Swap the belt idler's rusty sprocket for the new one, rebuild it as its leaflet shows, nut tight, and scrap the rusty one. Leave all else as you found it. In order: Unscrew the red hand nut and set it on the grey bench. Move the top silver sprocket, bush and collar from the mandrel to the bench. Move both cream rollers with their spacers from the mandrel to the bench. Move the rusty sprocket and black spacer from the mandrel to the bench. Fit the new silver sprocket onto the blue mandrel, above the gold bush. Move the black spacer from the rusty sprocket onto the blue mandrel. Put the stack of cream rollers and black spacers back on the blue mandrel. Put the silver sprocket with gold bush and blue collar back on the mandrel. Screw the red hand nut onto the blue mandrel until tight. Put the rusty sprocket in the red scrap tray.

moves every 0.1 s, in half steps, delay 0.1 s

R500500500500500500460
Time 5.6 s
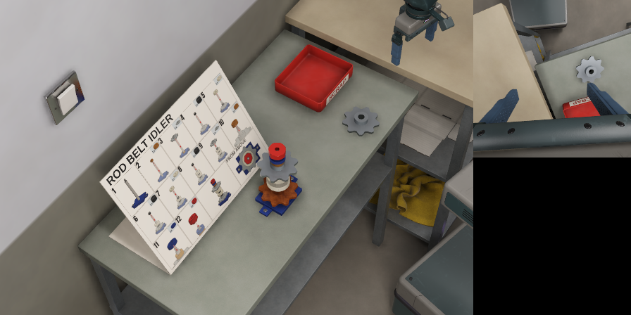C553 R587859591500600500424500435110e649762542

R493500494500504500500
R485498487500510500500
R465498471500520500500
R445496453500532500500
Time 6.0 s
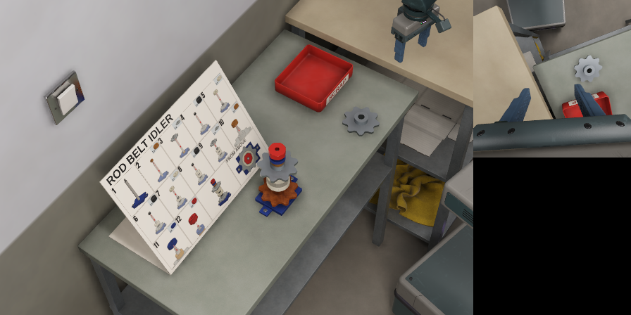C553 R585859589500600500421500439070e649762542

R429496436500540500500
R420494430499546502500
R416494428499550502500
R414494428500550500500
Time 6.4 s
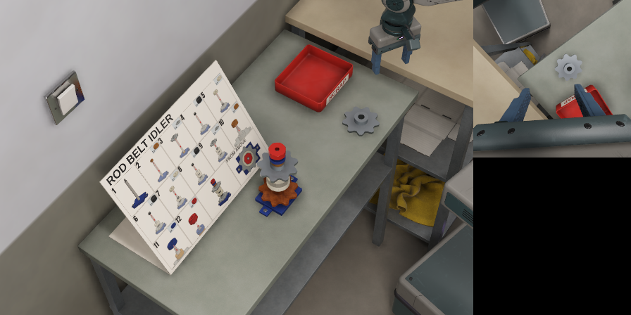C553 R570858576500600500406500465070e644763543

R417494427500550500500
R417494427499550502500
R417494427499550502500
R417494427499550502500
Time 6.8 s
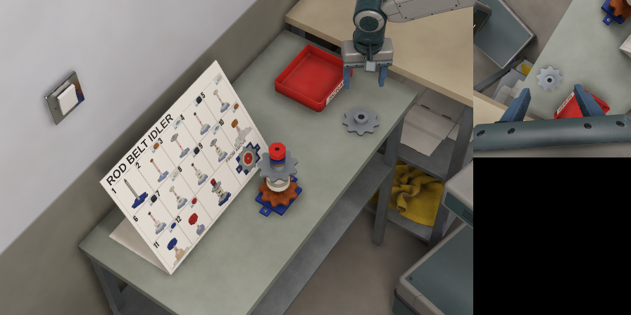C553 R554857563500600500400500496070e634765544

R415494426500550500500
R416494428500550500500
R416496428499548502500
R416494428499548502500
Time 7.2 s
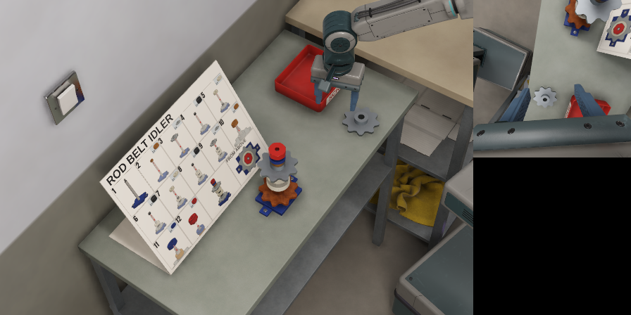C553 R537855547501600500405501531070e620770542

R417494427499550502500
R416494428499550502500
R420494430499548502500
R425494435499544502500
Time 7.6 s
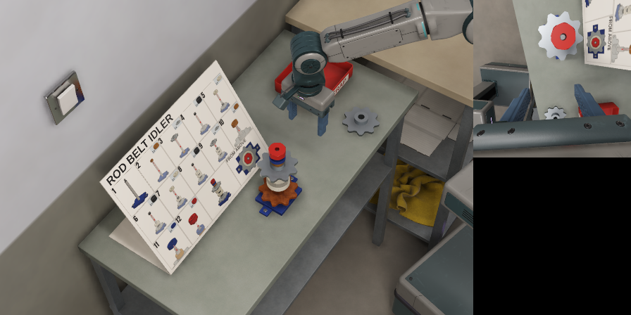C553 R517854530500600500425500566070e606778537

R440496448500536500500
R460498466500524500500
R480498482499512502500
R493498494
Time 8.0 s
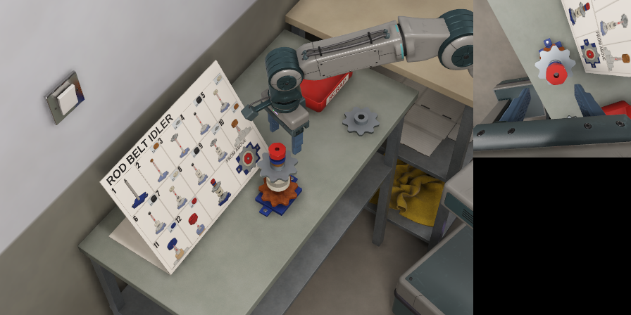C553 R507854521501600500441500581070e594788531

hold
R500500500500500500500
hold
R500500500500500500488
R496508501
R489518501
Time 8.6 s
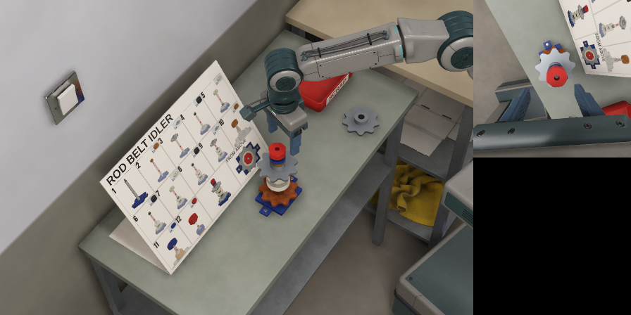C553 R506853520500600500442500582070e593789530

R483532501
R483542501
R489544503
R496538501
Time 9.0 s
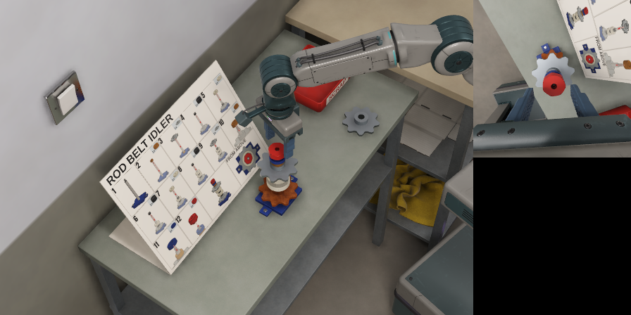C553 R503859520500600500442500582058e590792530

R500524500
R500510500
hold
hold
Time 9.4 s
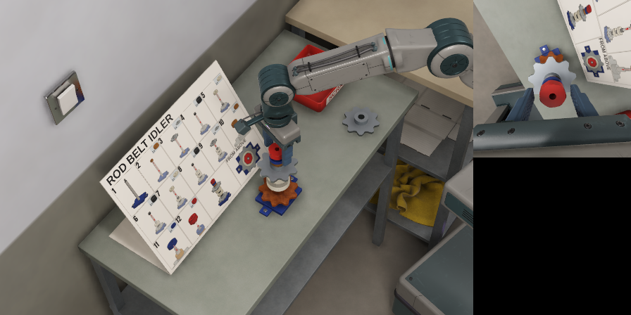C553 R502865520500600500442500582058e589793530

R502500501500500500466
hold
hold
hold
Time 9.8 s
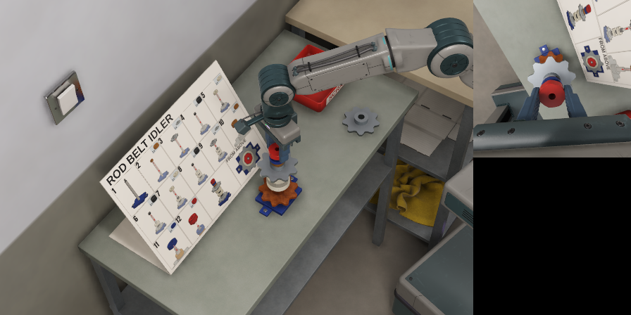C553 R502865520500600500442500582037e589793530

hold
R500498500500490500500
R500498500500472500500
R500498500500452500500
R500498500500436500500
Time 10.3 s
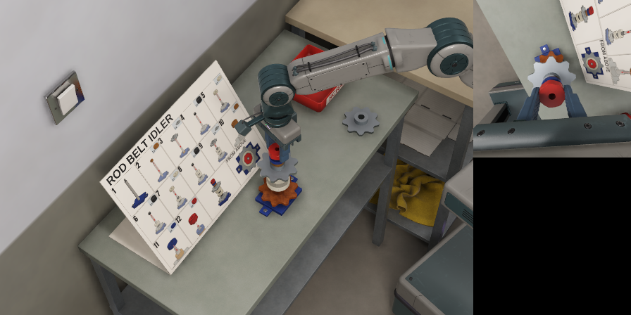C553 R502865520500600500436500577037e589793531

R500498500500418500500
R502498501500400500500
R502498501500388500500
R502498499501384498500
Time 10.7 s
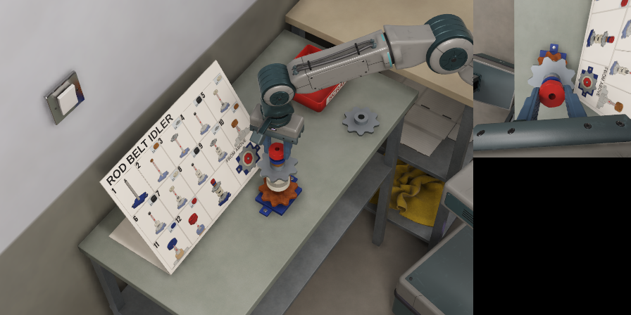C553 R502865520500600500405500531037e589793534

R502498499501384498500
R502498499500384500500e496506528
R502498499500384500500
R504498501502384499500
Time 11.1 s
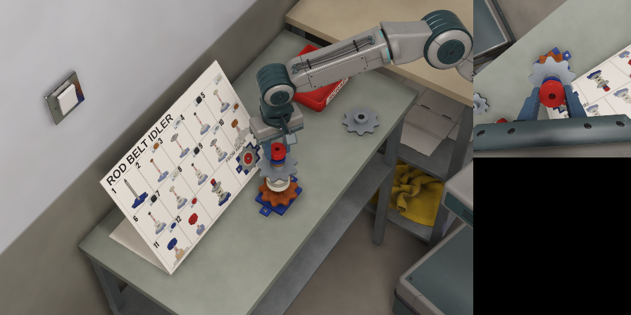C553 R502865520500600500413500450037e588794538

R504498501502384499500
R504498501501384498500
R504498501501384498500
R504498501502384501500
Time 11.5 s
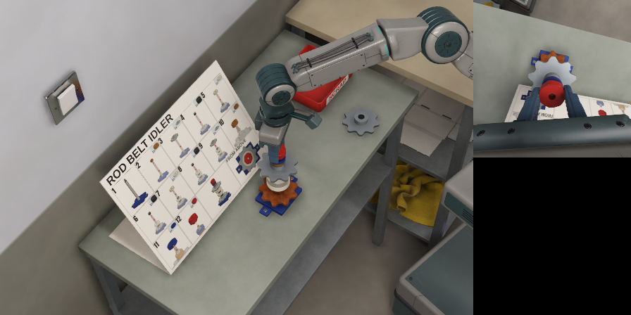C553 R502865520500600500479500402037e587796543

R504498501502384501500e495510526
R504498501502384499500
R504498501502384499500
R504498501502384501500
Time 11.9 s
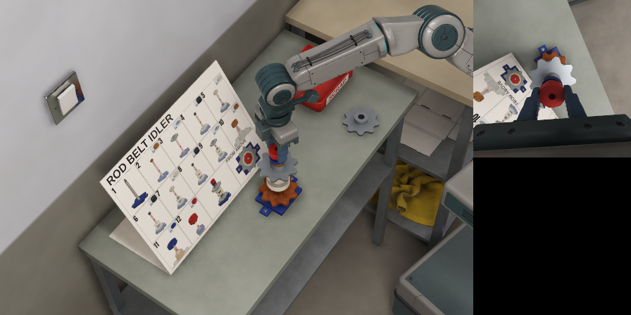C553 R502865520500600499559499419037e586798548

R503498503502384501500
R503498503502386501500
R503496503502386501500e494516521
R503496503502384501500
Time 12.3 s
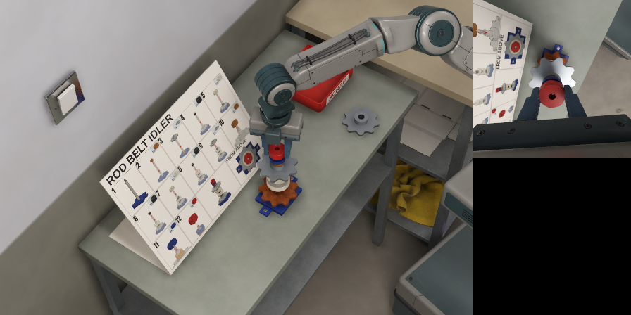C553 R502865520500600499598500479037e585801551

R503496503502384501500
R501496502502384501500
R501496502502384501500
R501496502502384501500
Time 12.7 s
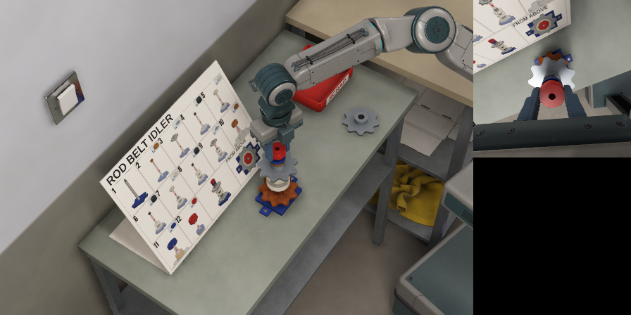C553 R502864520500600500575500566037e583804555

R501496502502414501500e496514515
R501496502502458501500
hold
hold
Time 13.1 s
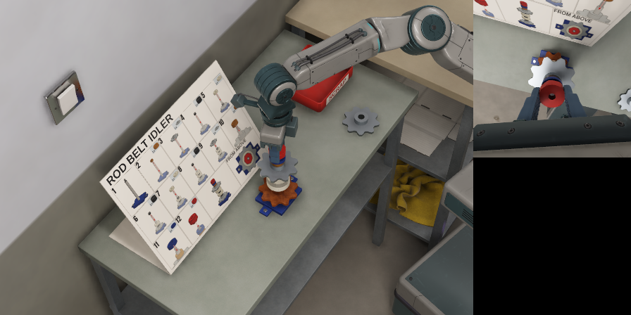C553 R502864520500600500526500597037e582807558

R502498501500500500500
hold
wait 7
R501498502502548501518
R501498502502594501500
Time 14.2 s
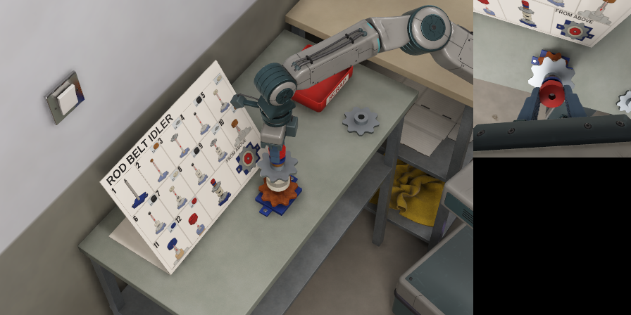C553 R502864520500600499524500597037e582807558

R500496500499614502500
R500500500499616502500
R500500500500616500500e508488488
R502500499500616500500
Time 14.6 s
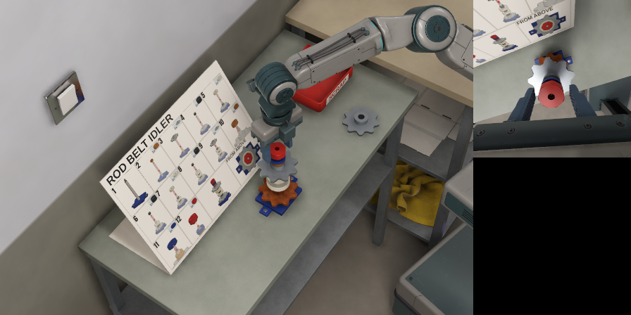C553 R502864520500600500577500564055e584803555

R500500500500616500500
R500498500500616500500
R500500500498614499500
R499500502499614502500
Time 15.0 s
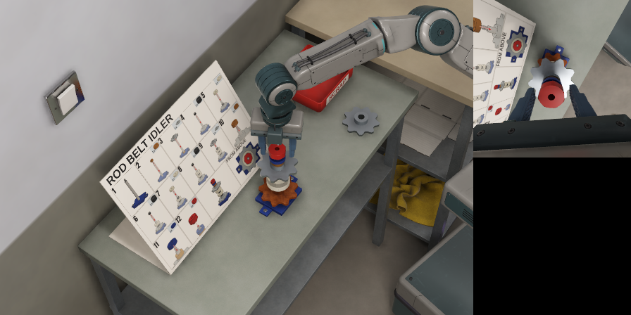C553 R502864520500600500597500475055e585801551

R502500501499616502500
R502498499500616500500
R500500500498616499500e502494484
R500500500500616500500
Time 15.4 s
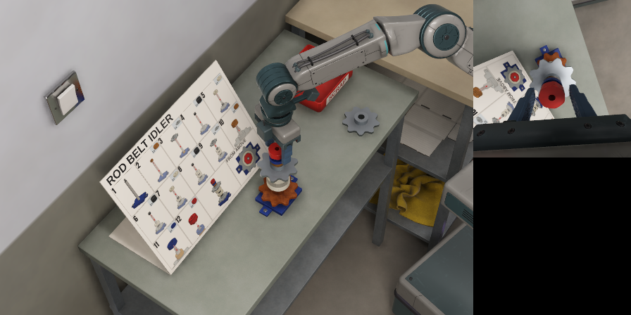C553 R502864520500600500547500412055e586797546

R500500500500616500500
R501498498499614502500
R500500500499614502500
R501500502498616499500
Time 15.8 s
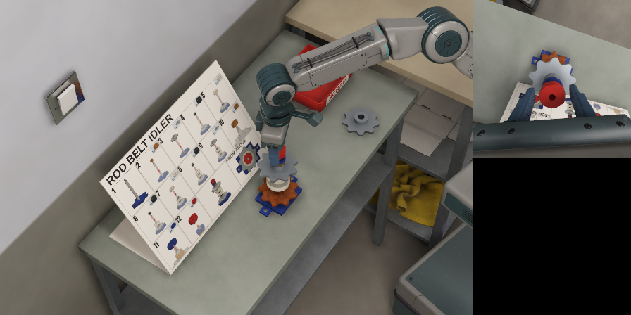C553 R502864520500600500466500406055e587796542

R500500500498616499500
R500500500500616500500
R500500500500614500500e502494484
R500500500499614502500
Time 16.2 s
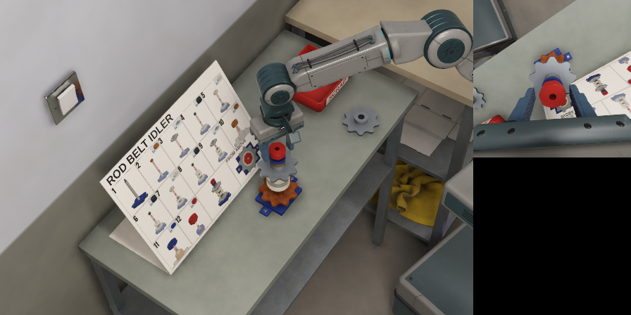C553 R502865520500600500408500462055e588794537

R502500501499616502500
R502500499500616500500
R500498500498616499500
R499500502500608500500
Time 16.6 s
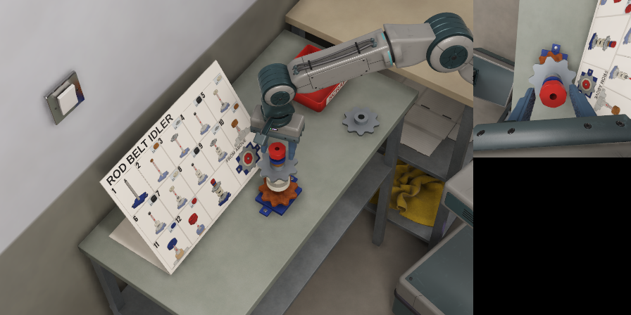C553 R502865520500600500410500543055e589793533

R500500500500568500500
R501500498500526500500
hold
hold
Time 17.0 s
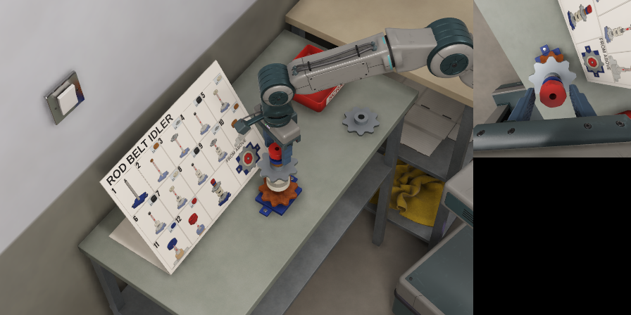C553 R502865520500600500442500581055e589793530

R500498500500454500470
R500498500500408500500
R501500502500386500500
R502500501500384500500
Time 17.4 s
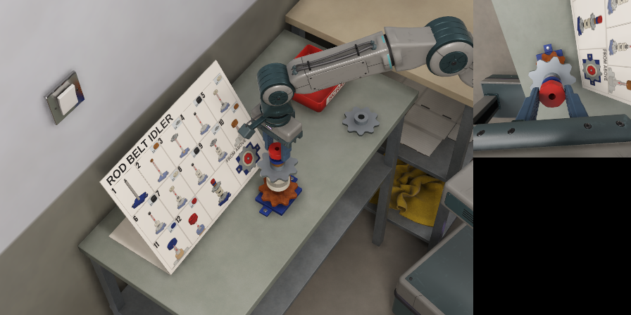C553 R502864520500600500420500560039e588793532

R502500501500384500500e498506529
R502500501502384501500
R502500501502384501500
R502500501500384500500
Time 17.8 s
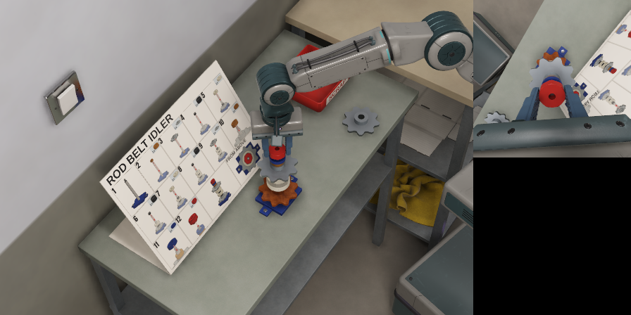C553 R502864520500600500402500481039e588794537

R502498501500384500500
R504498501500384500500
R504498501500384500500
R504498501502384501500e495508526
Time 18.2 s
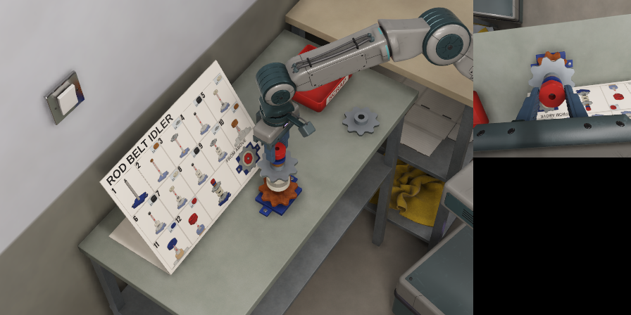C553 R502864520500600500439500420039e587795541

R504498501502384501500
R504498501502384499500
R504498501502384499500
R504498501502384501500
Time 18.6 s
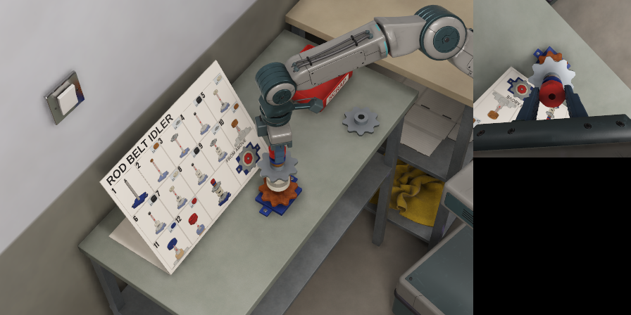C553 R502864520500600499529499404039e586798546

R504498501502384501500
R503498503502384501500
R503498503502384501500e493514523
R503498503502386501500
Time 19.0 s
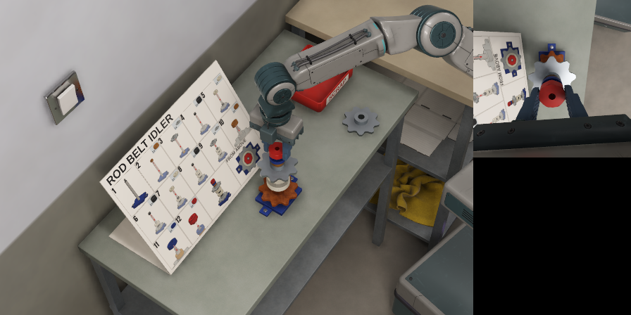C553 R502864520500600499585499448039e585800550

R503498503502386501500
R503498503502384501500
R501498502502384501500
R501498502502384501500e495518519
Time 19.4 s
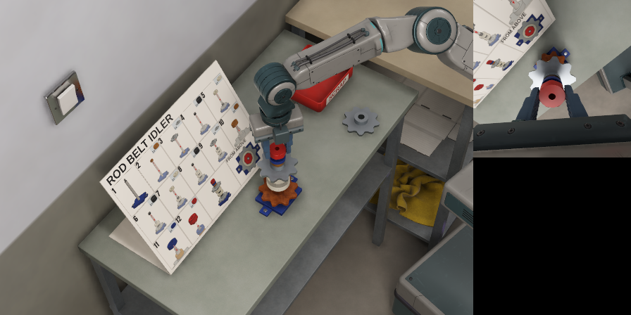C553 R502864520501600499593500538039e584803554

R501498502501384502500
R501498502500392500500
R501498502500432500500
R501498502500474500500
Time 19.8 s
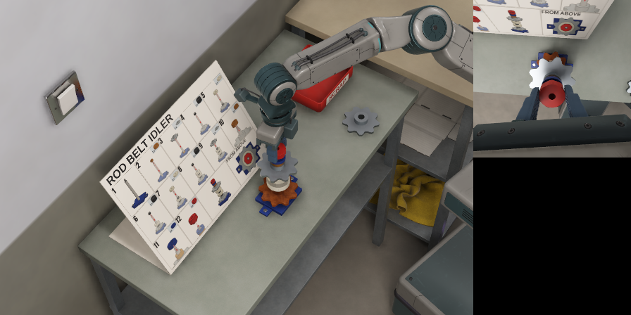C553 R502864520500600500536500593039e582807557

hold
R502498501500500500500
R502498501500508500515
R502498501500546500500
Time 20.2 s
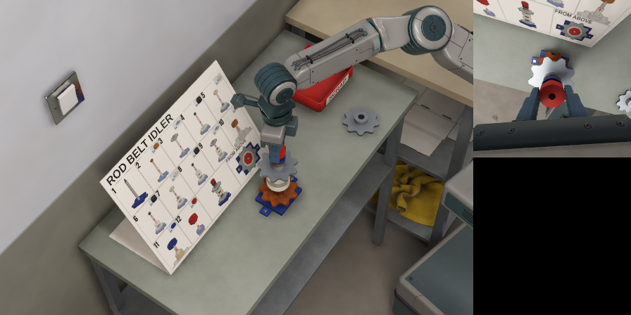C553 R502864520500600500524500597039e582807557

R502498501500590500500
R500500500500612500500e506486487
R500500500500616500500
R500500500500616500500
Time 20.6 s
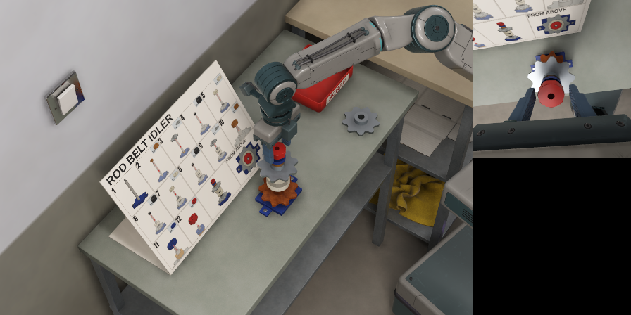C553 R502864520500600500570500571054e583805556

R501498498499614502500
R500500500500614500500
R499500502500616500500e504490485
R500500500500616500500
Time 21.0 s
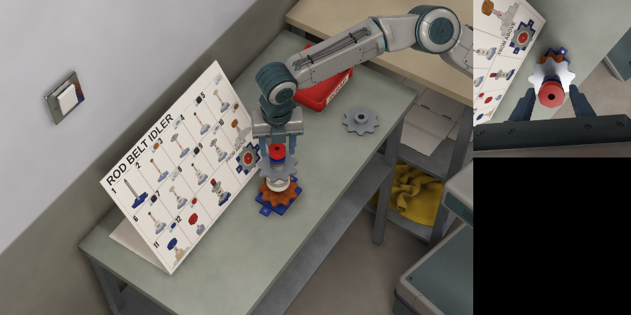C553 R502864520500600500600500497054e585801552

R502498501500616500500
R502500499500616500500
R500500500499616502500
R500500500499614502500
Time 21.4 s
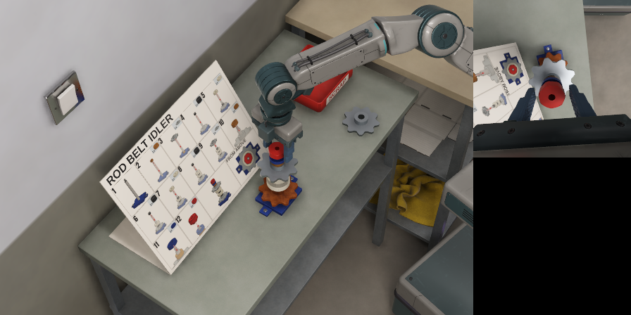C553 R502864520500600500564500423054e586799548

R500500500500614500500
R500500500498616499500e502494484
R500500500498616499500
R501500502500616500500
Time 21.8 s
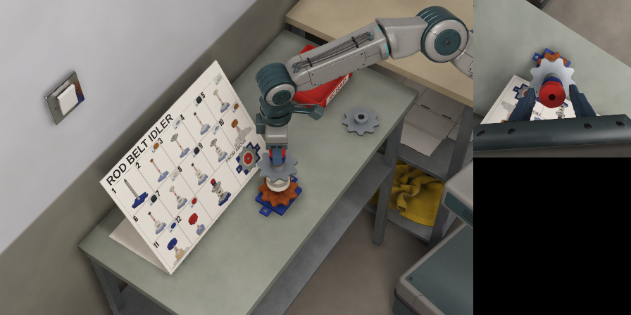C553 R502864520500600500497500400054e587796543

R500500500500616500500
R501498498499614502500
R502498501499614502500
R502500501500616500500
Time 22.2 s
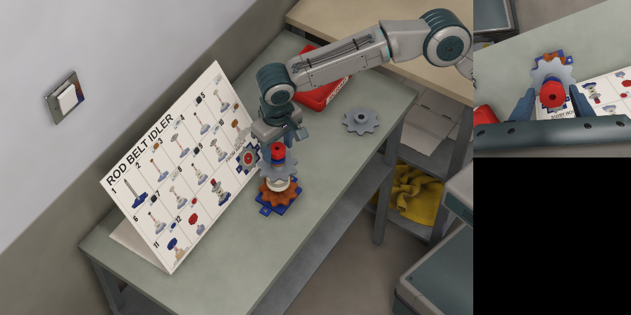C553 R502864520500600500418500443054e588795539

R500502500500616500500
R500500500500616500500
R500498500499616502500e502498486
R500500500499614502500
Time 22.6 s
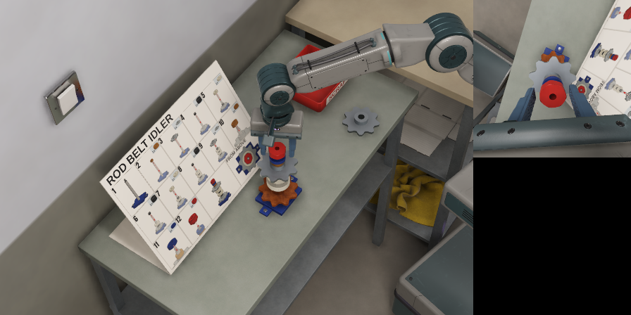C553 R502864520500600500403500523054e588794534

R500500500500606500500
R500500500500570500500
R500500500
hold
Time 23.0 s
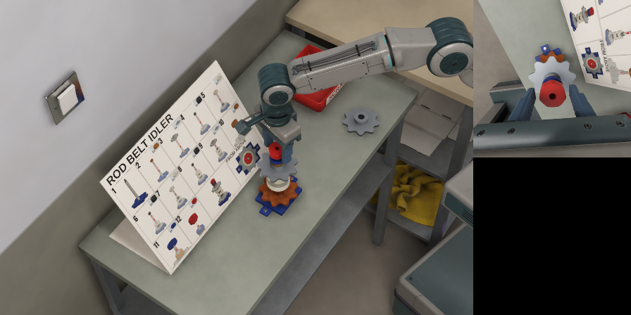C553 R502864520500600500441500581054e589793531

hold
R500500500500454500470
R500500500500408500500
R501500502500386500500
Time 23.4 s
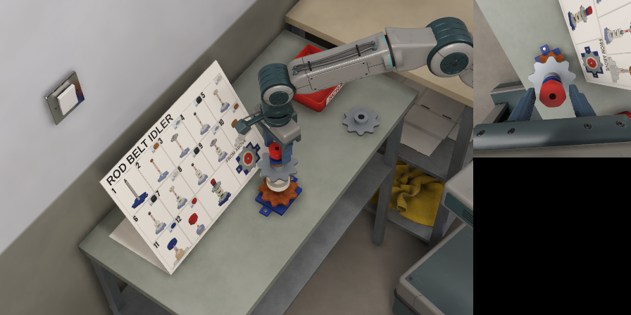C553 R502864520500600500434500575046e589793531

R502500501500384500500
R502500501501384498500
R502500501501384498500
R502500501501384498500
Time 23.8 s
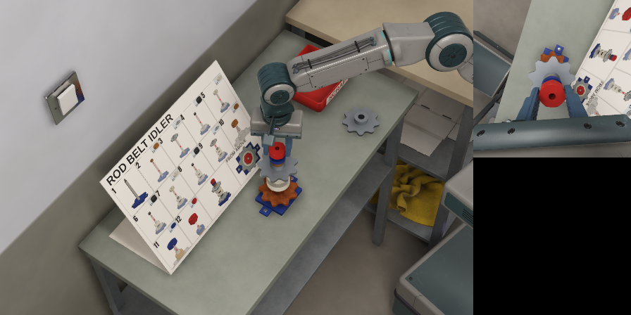C553 R502864520500600500401500512039e588794536

R502500501501384498500
R502498501502384499500
R504498501502384499500e495508526
R504498501502384499500
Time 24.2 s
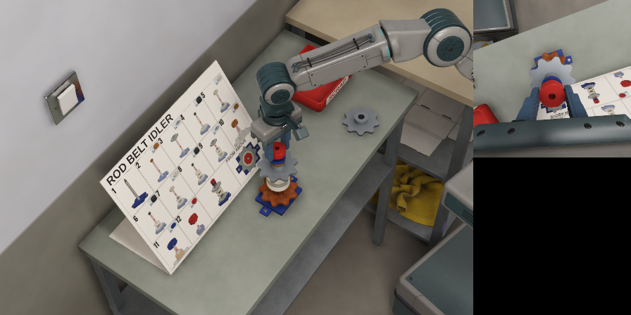C553 R502864520500600500432500427039e588795540

R504498501501384498500
R504498501502384499500
R504498501502384499500
R504498501502386499500
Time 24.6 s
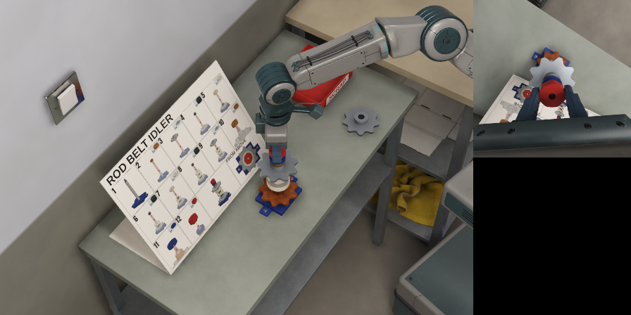C553 R502864520500600499508499400039e587797545

R504498501502386499500
R504498501502384501500e493514523
R503498503502384501500
R503498503502384501500
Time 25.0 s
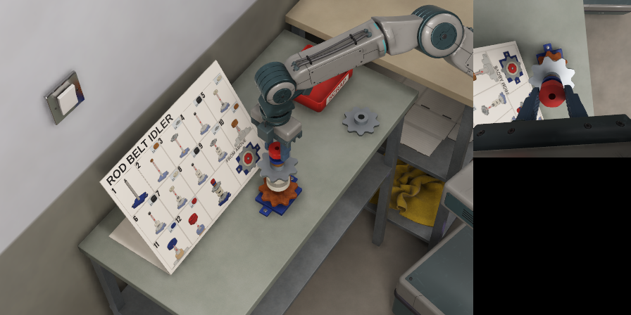C553 R502864520500600499579499439039e585799549

R503498503502384501500
R503498503502384501500
R503498503502384501500
R501498502502384501500e495516519
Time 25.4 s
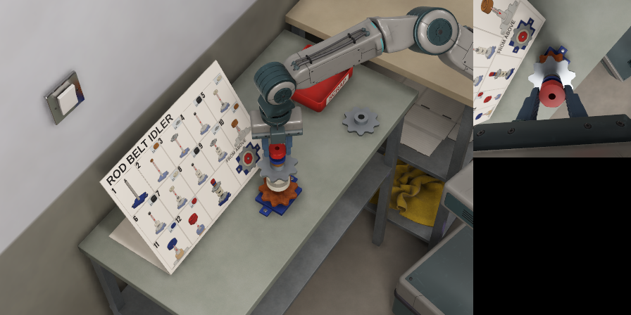C553 R502864520501600499598499518039e584803553

R501498502501384502500
R501498502501386502500
R501498502500392500500
R501498502500430500500
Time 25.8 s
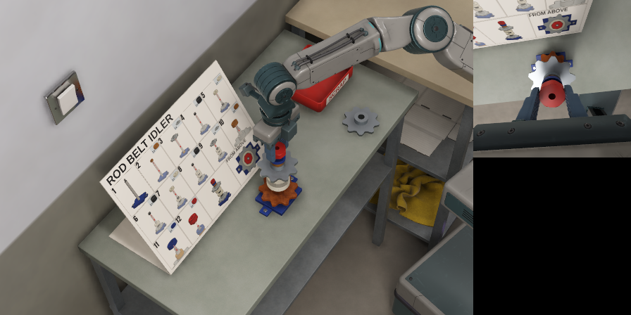C553 R502864520500600500553500585039e583806556

hold
R501498502500496500500
hold
hold
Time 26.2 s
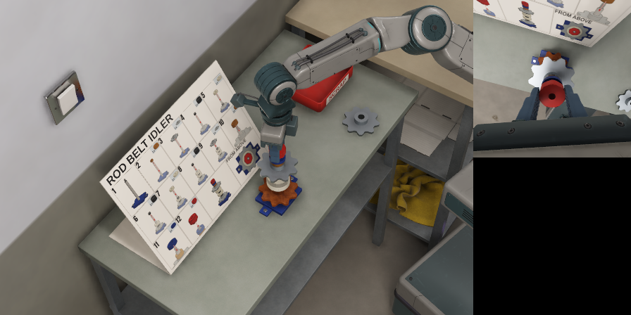C553 R502864520500600500524500597039e582807557

R501498502500548500516
R501498502500594500500e506490493
R502498501499616502500
R500500500499616502500
